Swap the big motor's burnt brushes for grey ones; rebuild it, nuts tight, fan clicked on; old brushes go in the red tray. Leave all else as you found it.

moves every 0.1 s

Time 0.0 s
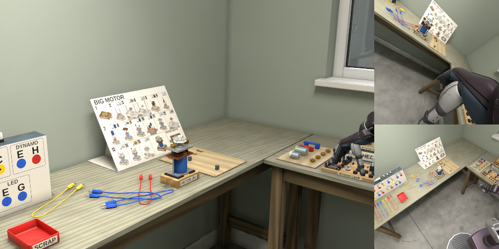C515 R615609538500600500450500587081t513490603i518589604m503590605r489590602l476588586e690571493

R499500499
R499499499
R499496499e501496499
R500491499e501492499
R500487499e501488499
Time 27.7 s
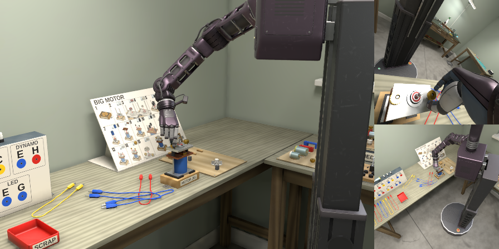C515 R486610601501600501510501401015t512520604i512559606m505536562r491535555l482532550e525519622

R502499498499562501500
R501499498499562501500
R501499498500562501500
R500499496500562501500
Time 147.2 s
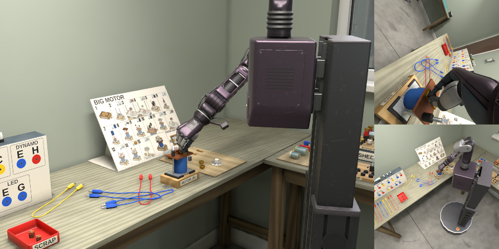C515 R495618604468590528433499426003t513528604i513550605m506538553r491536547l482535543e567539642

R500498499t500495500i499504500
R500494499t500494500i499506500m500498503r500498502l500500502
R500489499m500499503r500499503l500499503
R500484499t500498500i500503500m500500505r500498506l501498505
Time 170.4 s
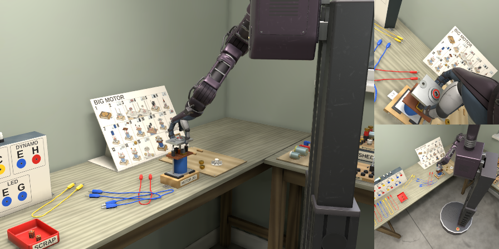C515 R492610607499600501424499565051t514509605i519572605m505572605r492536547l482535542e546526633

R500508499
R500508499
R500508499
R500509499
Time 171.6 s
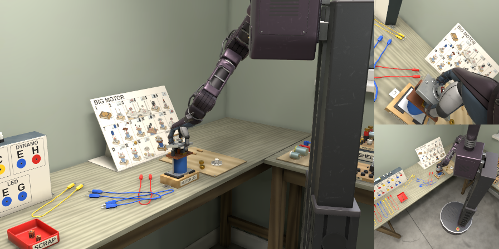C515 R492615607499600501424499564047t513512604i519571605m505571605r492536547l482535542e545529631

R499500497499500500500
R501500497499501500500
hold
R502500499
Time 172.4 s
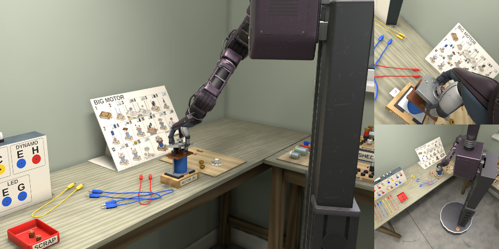C515 R492615607499600501423499564047t513512604i519571605m505571605r492536547l482535542e545529631

R498500501
R498500500
R498500499500499499500
hold
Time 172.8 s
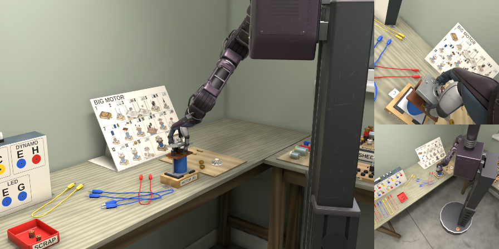C515 R492615607499600501424499564046t513512604i519571605m505571605r492536547l482535542e545529631

R501500499499500500500
R501500499499501500500t500516498i500491499m500490499
hold
R500500499
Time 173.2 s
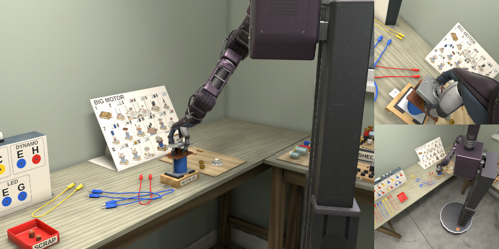C515 R492615607499600500424499565046t513512604i520570605m505571605r492536547l482535542e545529631

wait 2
R500501499
hold
R500502499
R500503499
R500501499t500515498i500493500m499492499
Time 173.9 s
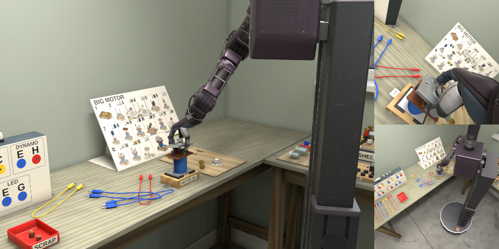C515 R492616607499600501424499565046t513512604i520570605m505570605r492536547l482535542e545529631

R500499500t500511499i500495500m500494500
R499497500t500503500i500498500m500498500
Rt500498500i500501500m500501500
R500497499t500497500i500503500m500503500
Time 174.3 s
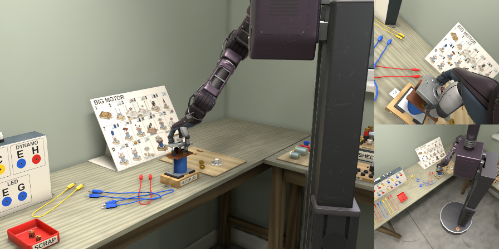C515 R492616607499600500424499565049t513510604i520571605m505571605r492536547l482535542e545529631

R500496499t500496500i500505500m500505500e497495502
R500490499t500489500i500509500m500509500r500500503l500499501
R501484500t500488500i500506500m500506500r500499503l500499504
R506479507t500492500r500498506
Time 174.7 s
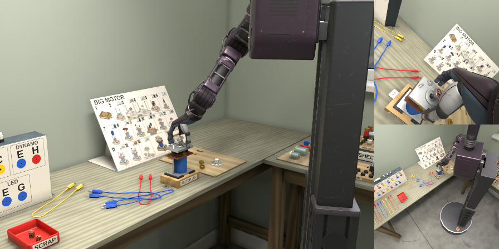C515 R492612607499600500424499565068t513500605i520579605m505580605r492535549l482534544e545526632

R512478514t500499500r500499503l501499505
R516483517r500500503
R515491516t500502500r500500502l500500503
R510497510r500499502
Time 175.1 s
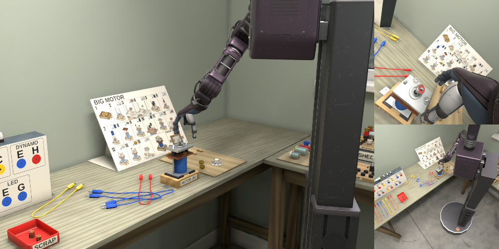C515 R498605614499600500424499565069t513498605i520580605m505580605r492534554l482533549e552519637

Rr500500502l500500501
Rr500500501
hold
hold
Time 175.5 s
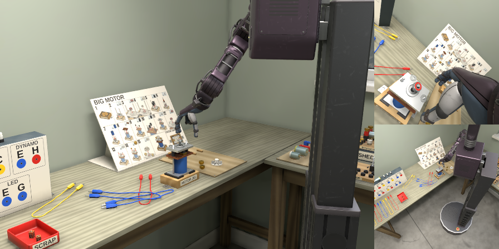C515 R499605614499600500424499565069t513499604i520580605m505580605r492534555l482533550e553518637

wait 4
Rm500499500
Rt500498500i498503500m499488498
Rt500494500i495506500m499467484
Rt500492499i494508499m499462469
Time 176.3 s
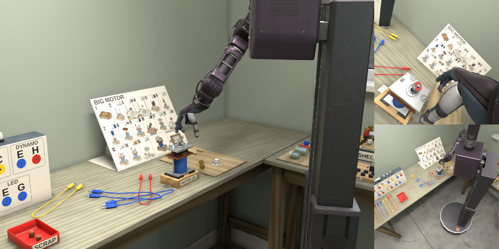C515 R499605614499600500424499565063t513494604i517585605m505554596r492534555l482533550e553518637

Rt500493499i495505499m500475464
Ri498503499
Ri499501499m501497489
Rm501498495
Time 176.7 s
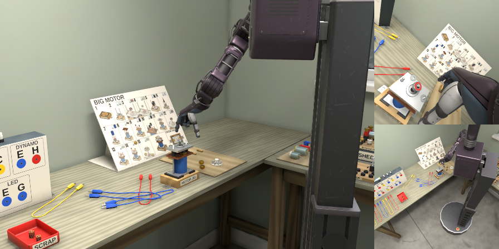C515 R499605614499600500424499565061t513489603i513588604m505537565r492534555l482533550e553518637

hold
Rt500504501i499498501
R499497498500496500500t500510500i499489498
R497493497500492500500t500514495i500483490
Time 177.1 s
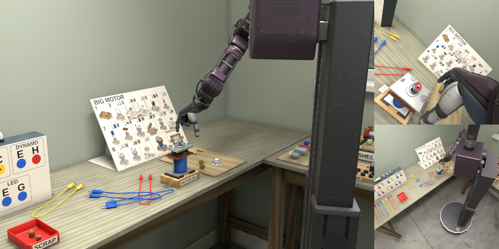C515 R498604614499600500422499562049t513497604i512580604m505537563r492534555l482533550e553518637

R496493497500486500500t500514488i500486487
R494496496500482500500t500511488i501491490
R493499496500480500500t500510492i501490496
R493500496500479500500t501510497i501491499
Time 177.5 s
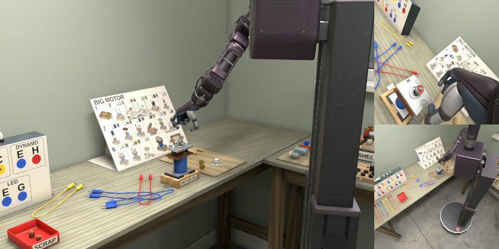C515 R496603613499600500408499540026t513512591i514564592m505536563r492534555l482533550e554515639

R493500496500479500500
R493499496500479500500
R493499496500480500500t500501499
R493500496500479500500
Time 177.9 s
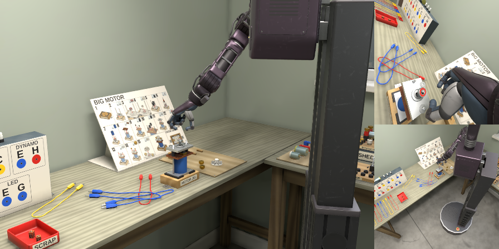C515 R493603612500600500401500511018t514518591i514560591m505536563r492534555l482533550e555512639

R493500496500479500500t499498500i500499500
R493499496500479500500t500502499i501495498m500500499r500500499l500500499
R493499495500479500500t500501500i500499500m499500500r500500501l501500500e490493501
R493499495500479500500i500501500r500500501
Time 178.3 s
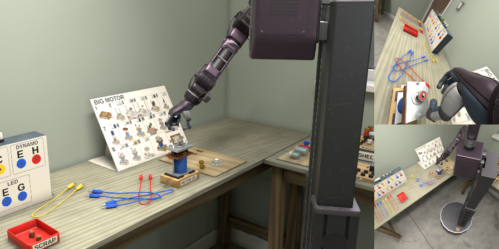C515 R490603610500600500402500481016t514519590i514558591m505536562r492534555l482533550e552511640

R493500496500480500500t500500501l500500501
R493500496500480500500
R493500495500479500500m501500500
R493499495501479500500
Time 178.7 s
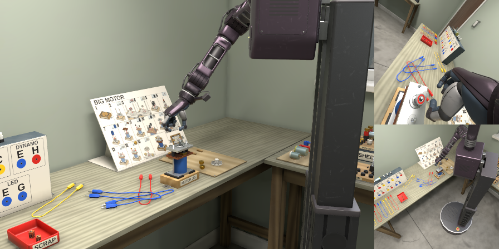C515 R488603609499600500412499453017t514519591i514559591m505536562r492534556l482533550e545507639

R493499496501479499500
R493499496500479499500
R494501497500480500500
R495503497500482500500
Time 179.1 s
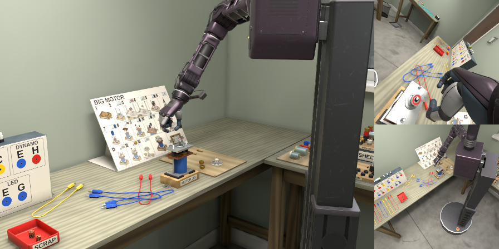C515 R485603608500600500429500429017t514519591i514559591m506537562r492534556l482533550e534503637

R497506497500488500500
R499508497
R500511498
R501511499500500500500
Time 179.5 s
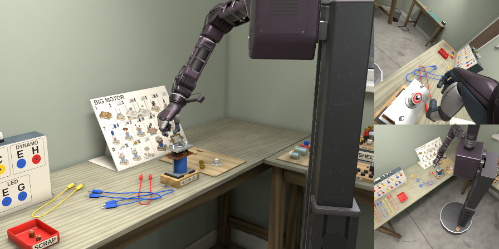C515 R484607607500600500435500424017t514519591i514559591m506537562r492534556l482533551e530506635

R501508499
hold
R500500499501500500500
hold
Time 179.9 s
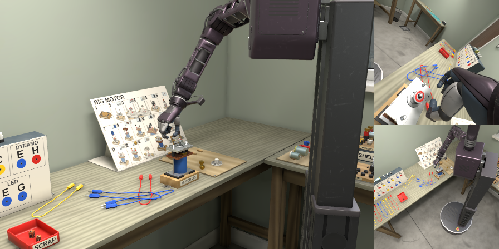C515 R484609608500600500435500424017t514519591i514559591m506537562r492534556l482533550e530508635

hold
R500504499t500501499
R500508499t500504499i500497500m500500499r500500498l500500499
R500510498t501503500m499500500r499500500
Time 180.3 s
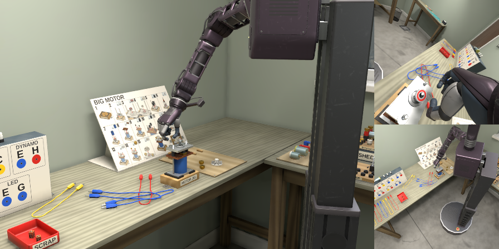C515 R484610608500600500435500424015t514520590i514559591m506537562r492534555l482533550e529509634

R500510498t500502500i500498500r500500499
R500509498t500501500r500500501
R501507499500500500500i500498500r500500499
R501505499t500499500i500500501r500500501
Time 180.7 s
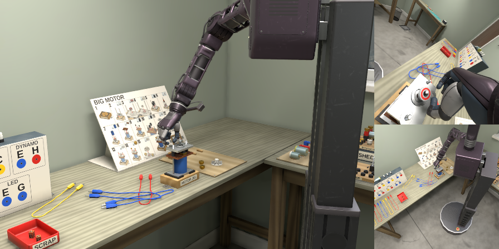C515 R484614607500600500435500424012t514522590i514556591m505536562r492534555l482533550e529513633

R500504499t500502499i500497499m501500499r500500499
R500504499t501500500i500501500m501500500r500500501
R500504499i500501500
Rt500499501i500501501m500500501
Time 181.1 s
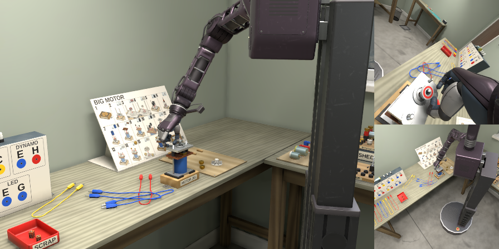C515 R484616607500600500435500424012t515523590i514557591m506536562r492534556l482533550e529514632

hold
hold
hold
Rt500505500i500495500
R501500499
